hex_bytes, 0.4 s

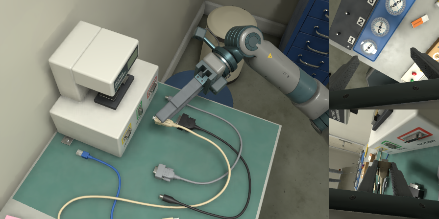R 26 638 392, -71 31 -63, 8 93 37, 31. L -95 544 -263, 0 100 0, -32 0 95, 128. Camera 707, 4 84 54, 100 -5 0

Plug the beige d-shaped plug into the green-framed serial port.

89A871823A5A8739C6D5E800800800800800800000
